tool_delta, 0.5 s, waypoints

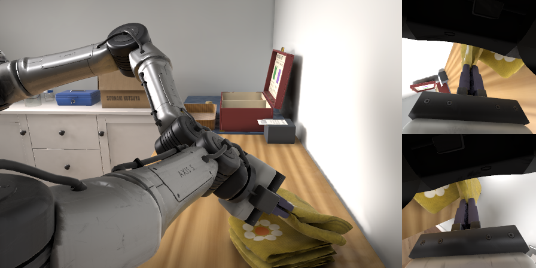R 133 287 480, 73 60 32, 55 -80 24, 4. L 91 287 578, 73 60 32, -55 80 -24, 4. Base. Camera 427, 0 31 95, 100 1 0

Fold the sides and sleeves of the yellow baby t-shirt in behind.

R499489498495500500496 L501511498504500500496
